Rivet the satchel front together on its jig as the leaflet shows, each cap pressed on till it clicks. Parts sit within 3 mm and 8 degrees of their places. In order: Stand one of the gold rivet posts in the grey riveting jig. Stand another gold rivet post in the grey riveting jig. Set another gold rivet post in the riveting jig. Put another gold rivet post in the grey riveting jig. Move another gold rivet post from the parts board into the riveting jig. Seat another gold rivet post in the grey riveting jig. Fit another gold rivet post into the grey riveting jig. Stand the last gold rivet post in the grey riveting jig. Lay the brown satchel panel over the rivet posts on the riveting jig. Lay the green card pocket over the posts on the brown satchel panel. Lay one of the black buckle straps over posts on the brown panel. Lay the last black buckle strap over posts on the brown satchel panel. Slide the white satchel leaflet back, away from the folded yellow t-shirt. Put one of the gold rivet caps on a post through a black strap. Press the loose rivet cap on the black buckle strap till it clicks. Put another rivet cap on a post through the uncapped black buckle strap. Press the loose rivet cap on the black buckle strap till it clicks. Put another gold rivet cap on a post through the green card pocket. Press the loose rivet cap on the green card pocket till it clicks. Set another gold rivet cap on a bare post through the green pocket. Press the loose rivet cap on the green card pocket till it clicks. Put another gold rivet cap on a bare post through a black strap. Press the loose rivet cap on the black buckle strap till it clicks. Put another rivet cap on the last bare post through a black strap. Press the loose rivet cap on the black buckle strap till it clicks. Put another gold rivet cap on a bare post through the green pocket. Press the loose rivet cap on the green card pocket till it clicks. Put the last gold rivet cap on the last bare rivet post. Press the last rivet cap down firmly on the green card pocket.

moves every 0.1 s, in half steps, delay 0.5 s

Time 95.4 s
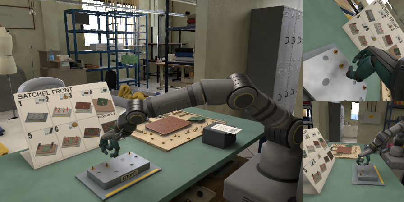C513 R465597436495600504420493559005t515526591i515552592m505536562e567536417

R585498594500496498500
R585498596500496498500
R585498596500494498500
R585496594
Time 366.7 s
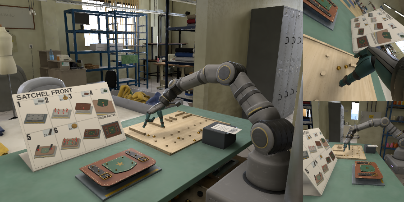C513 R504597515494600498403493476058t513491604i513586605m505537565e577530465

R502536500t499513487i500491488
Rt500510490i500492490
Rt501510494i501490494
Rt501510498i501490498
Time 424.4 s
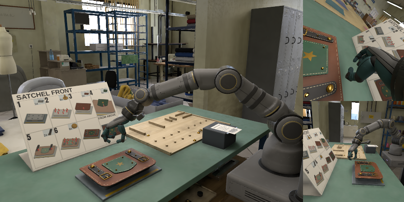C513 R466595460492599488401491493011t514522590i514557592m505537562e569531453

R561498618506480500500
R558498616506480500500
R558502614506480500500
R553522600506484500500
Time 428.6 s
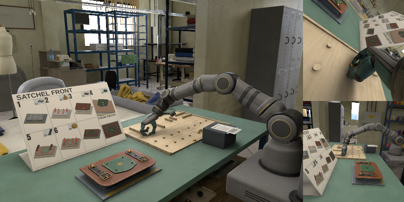C513 R497611515494600497409493459004t514526591i515550592m505537562e580541483

Rt500502500m500500498
Rt500503499i500498499
R500494500
R500480500
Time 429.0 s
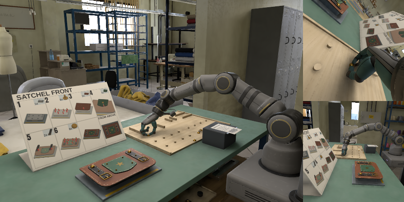C513 R497611515494600497409493459004t515526590i515549591m505537559e580541483

R498454494
R495426482e502466474
R485416461500504500500
R473424436500510500500
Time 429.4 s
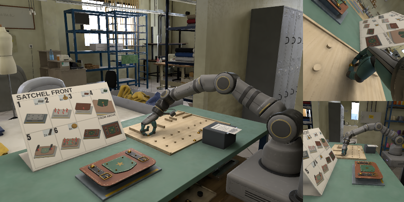C513 R497611515494600497409493459004t514526591i515549592m505537557e580541483

R464446414500520500500
R459470399500526500500
R456488391500530500500
R456498389500530500500
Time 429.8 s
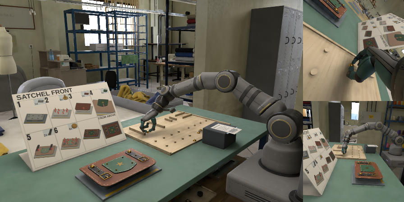C513 R496605514494600497409493459004t514526590i515549592m505537557e581538482

R454500389500530500500t501504499i501497499
R454500387500530500500
R454498387500530502500m500500499
R454498387500530502500t500503499i500497499
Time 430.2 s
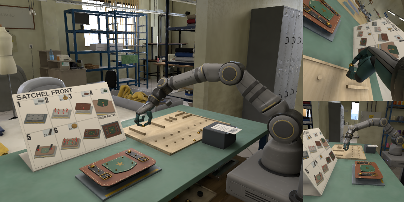C513 R491594500494600498405493469004t514526590i515549592m505537557e581528472

R454498389500532502500m500500501
R454498389500532500500m500500501
R454498389500532500500
R454498387500530500500
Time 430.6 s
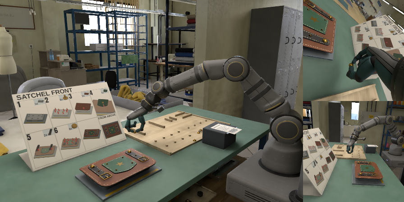C513 R482594480494600499401494487003t514527590i516549592m505537557e580523460

R456504391500528502500
R461516397500524502500
R468524418500518502500t501503498
R478528445
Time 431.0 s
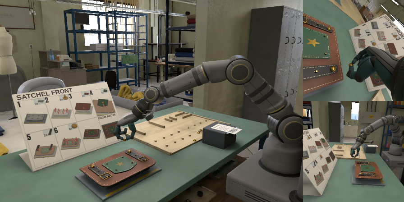C513 R474594460493600500400493506003t514527591i515549592m505537557e576524444

R488522473
R495512490
hold
hold
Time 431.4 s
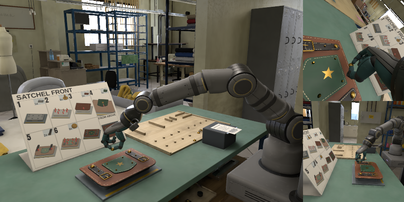C513 R466595441493600502403493523003t514527591i515549592m505537557e571531428

hold
hold
hold
hold
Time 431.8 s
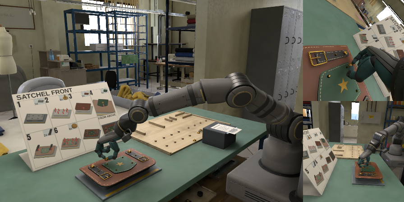C513 R462599433493600502404493527003t514527590i515549592m505537557e568536423

hold
R500508502
R500514502
R500514502
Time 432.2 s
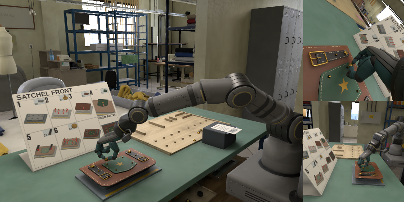C513 R462599433493600502404493527003t515527590i515549592m505537557e568536423

hold
R502502502
hold
hold
hold
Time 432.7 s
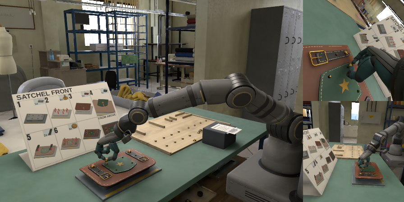C513 R462600433493600502404493527003t515527590i515549592m505537557e568537423

hold
R500500502
R500502502
hold
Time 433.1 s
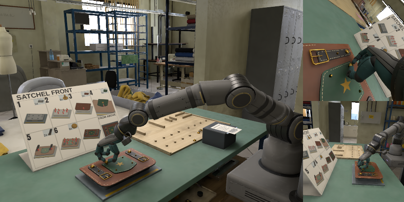C513 R462601433493600502404493527003t515527590i515549592m505537557e568537423

R500504502
R502504502t500502499
R502504502
R502502500
R500502500
hold
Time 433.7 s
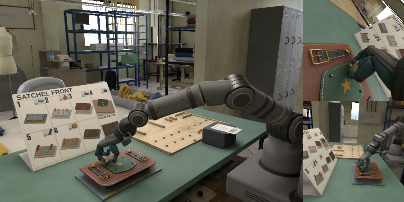C513 R462602433493600502404493527003t515527590i515549592m505537557e567537423

hold
hold
Rt500501500i500499500
Rt500500501i500500501
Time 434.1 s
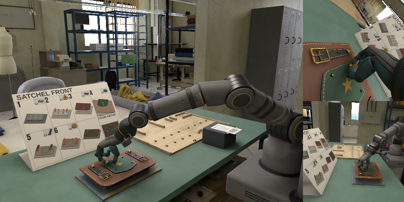C513 R462603433493600502404493527003t514527590i515549592m505537557e567537423

Rt500499500i500501500
Rt500498500i500502500
Rt500497500i500503500
R502498502
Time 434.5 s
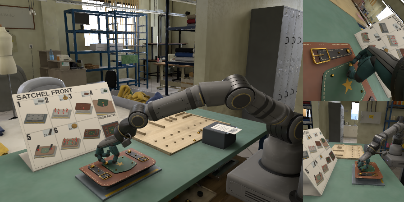C513 R462603433493600502404493527003t514526590i515549592m505537557e567538423

Rt500499500i499503500m500500502
Rt500501500i499502499m500500503
R500496502t500502500m500500504
R500490502m500500502
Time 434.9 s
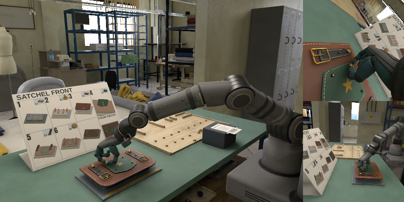C513 R462603433493600502404493527007t514524590i515551592m505537557e567538423

R500488502m500500502
Rm500500502
hold
hold
Rt500502500i500497500
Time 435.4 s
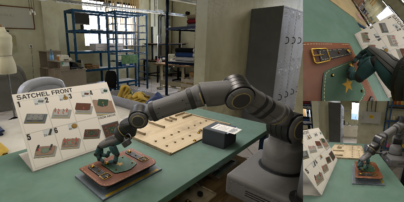C513 R462603433493600502404493527007t514525590i515553592m505536560e567537423

Rt500504500i500495500
hold
Ri500496500
Rt500502500i500498500
Rt500498500
Rt501502498i501495498m500500499
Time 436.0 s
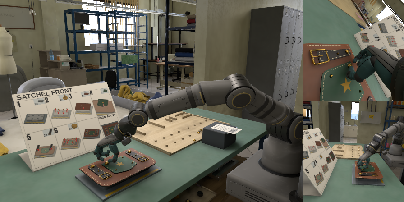C513 R462601433493600502404493527006t514526590i515553592m505536562e568537423

Rt500501500i500499500m500501500
Rt500503499i500498499
R502502502t500501501i500502501m500500501
R502504502
R500506502
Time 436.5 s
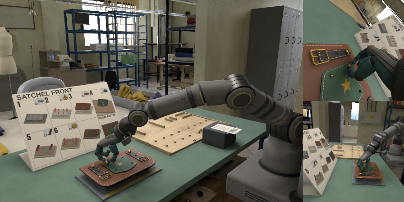C513 R462601433493600502404493527000t514529591i515548592m505536562e568537423

R500508502
R500510502
R500512502
R500512502
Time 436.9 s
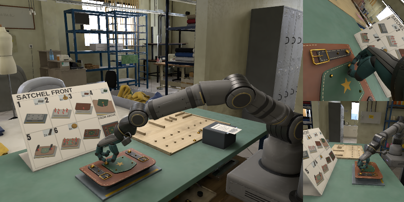C513 R462602433493600502404493527000t515531590i516547592m505537562e568537423

R500512502t500499502
hold
Ri499500500
R502512502t500498503
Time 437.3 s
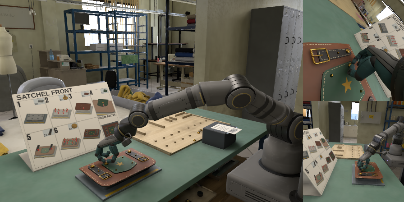C513 R462602433493600502404492527000t515532589i516548592m505536563e567537423

hold
hold
R500504502t500493503i499504500
R502494504t500486504i498510500e502502494
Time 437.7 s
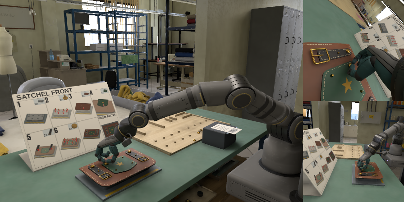C513 R462602433492600502404492527000t515532589i516548592m505536563e567538423

R505476510t500484504i498510500
R509458515t500486503i499505500
R509452517t500498499
R507464518t500504498i500499500
R505480510t500505498
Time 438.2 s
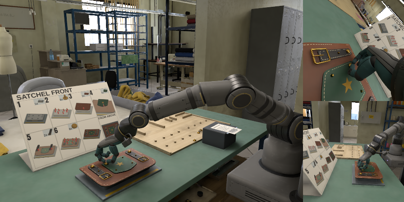C513 R462602433492600502404492527000t514532589i515549591m505536563e567537423

hold
hold
R500498502
hold
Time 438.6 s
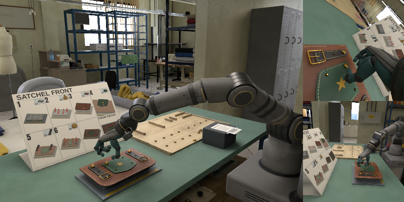C513 R463597435493600502404493527017t514517593i514557592m505536563e569535423

R502496504
R513482513
R528466528
R554464552500496500500
R573474571500490500500
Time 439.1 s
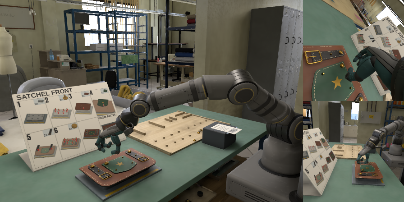C513 R464595436493600502404493527012t514522591i514557592m505536563e570534424

R588486582500486498500
R592494586500484498500
R594498587500484498500
R595500589500484500500
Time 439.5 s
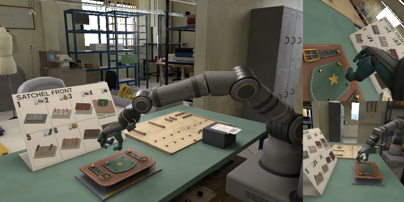C513 R467591438493600502404493527012t514522591i514557592m505536563e572531424

R594500587500484500500
R594498587500484498500
R592498588500484498500
R593500590500484498500
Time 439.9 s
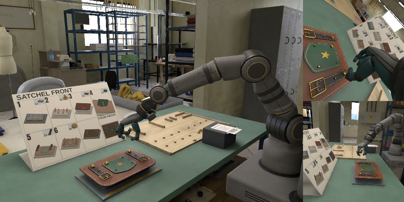C513 R482589453493600501402493519012t514522591i514557592m505536563e582519433

R593500590500484498500
R595500589500484498500
R594500587500484500500
R592500588500484500500
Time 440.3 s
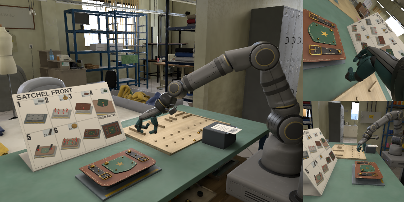C513 R501589470493600501401493508012t514522591i514557592m505536563e597510447

R592500588500484500500
R593500590500484498500
R593500590500484498500
R593500590500484498500
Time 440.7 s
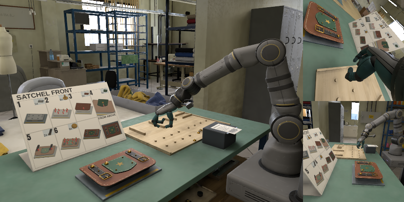C513 R515589484493600500400493500012t514522591i514557592m505536563e604509450

R592500588500484498500e488508533
R592502588500484500500e485512539
R588514582500486500500e479518546
R580530575500488500500
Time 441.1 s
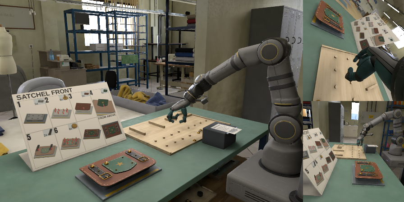C513 R532589499492600500401492490012t514522591i514557592m505536563e608508452

R560554558500492498500
R541568541
R524566524
R515550513
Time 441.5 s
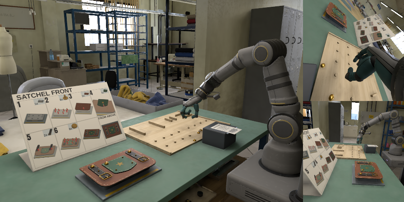C513 R549589515493600499402492480012t514522591i514557592m505536563e606510458

R506528506
hold
hold
hold
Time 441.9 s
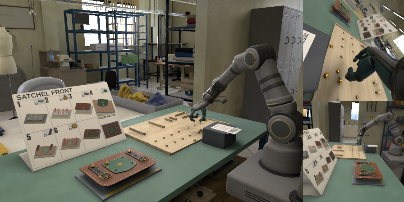C513 R559600525493600498403493476012t514522591i514557592m505536563e602515469

hold
hold
hold
R500512496
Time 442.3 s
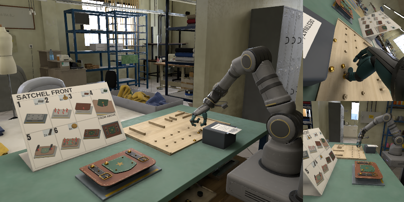C513 R560603525493600498403493476012t514522591i514557592m505536563e601516471

R501524490
R501536488
R499538488
R500530494
R500520498
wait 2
